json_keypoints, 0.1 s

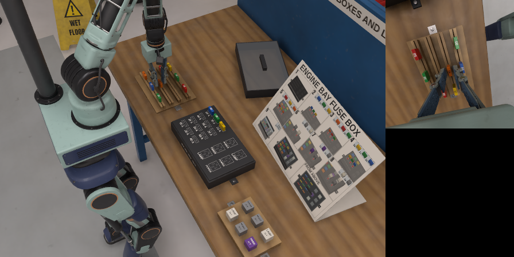R 319 197 55, 0 0 -100, -100 -1 0, 22. Base. Camera -72 -873 1156, 28 56 -78, 89 -45 -1
{"arm": {"points": [318.9, 197.4, 174.6, 340.1, 197.5, 54.6, 298.1, 197.2, 54.5]}, "base": [0.0, 0.0, 0.000]}

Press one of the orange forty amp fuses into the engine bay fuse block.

{"arm": {"points": [318.9, 197.6, 172.0, 340.3, 197.8, 52.1, 298.3, 197.4, 52.0]}, "base": [-0.1, -0.1, 0.000]}
